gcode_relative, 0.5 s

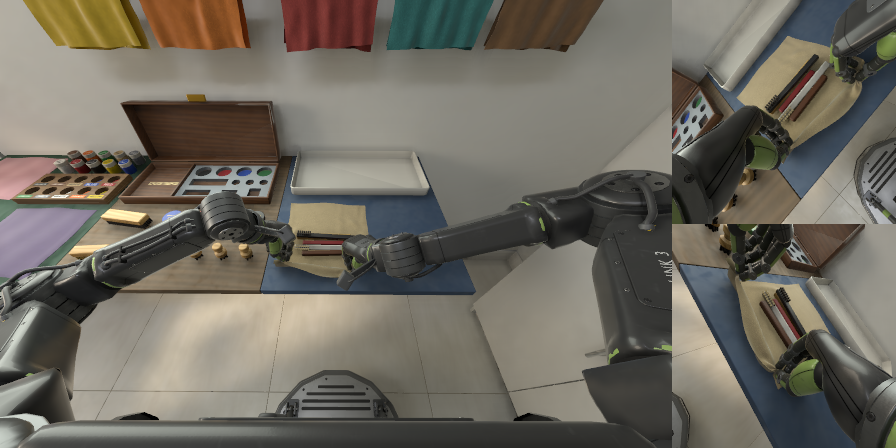R 398 -45 814, 1 1 -100, 86 50 2, 0, tips 16 42 122, 21 56 125, 4 55 124, -12 52 122, -28 55 109. L 405 135 849, -20 1 -98, -92 35 19, 0, tips 15 -50 120, 22 -55 125, 5 -54 124, -13 -52 121, -28 -53 109. Base. Head 0 49. Camera 100 1 1330, 66 0 -75, 0 -100 0

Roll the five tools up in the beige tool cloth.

T1 G91 G1 X1.9 Y-0.4 Z10.9 A0.0 B2.4 C-0.8 S0.0
T1 M100 (middle) 0.1 -2.1 -0.3
T1 M100 (ring) 0.0 -2.0 0.1
T1 M100 (little) -0.1 -0.9 0.0
